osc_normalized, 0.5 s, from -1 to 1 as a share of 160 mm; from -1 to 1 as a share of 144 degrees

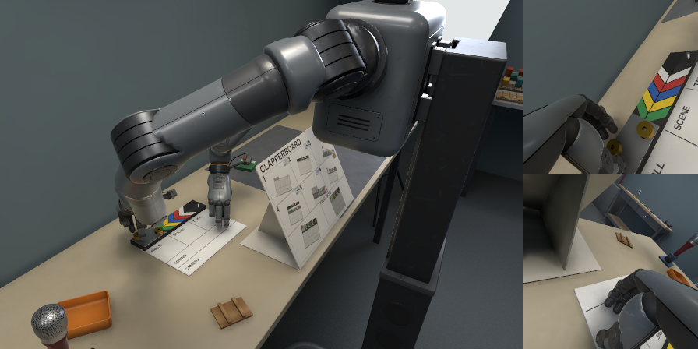R 426 -14 20, 0 0 -100, -50 87 0, 34, tips 16 22 124, 26 72 125, 6 72 124, -13 40 66. L 576 186 40, -2 0 -100, -88 47 2, 34, tips 17 -21 124, 26 -71 125, 6 -72 125, -13 -41 63. Base. Camera -115 779 711, 41 -77 -49, -87 -49 4

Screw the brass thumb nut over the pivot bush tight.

[0.000, 0.000, 0.000, 0.000, 0.000, 0.000, 0.27, 0.000, 0.000, 0.000, 0.000, 0.000, 0.000, 0.000, 0.000, 0.000, 0.000, 0.000, 0.000, 0.015, 0.009, 0.003, 0.004, 0.000, 0.422, 0.29, 0.000, 0.000, 0.000, 0.000, 0.000, 0.000, 0.000, 0.000, 0.000, 0.000, 0.001, 0.006, 0.000, 0.000, 0.000]
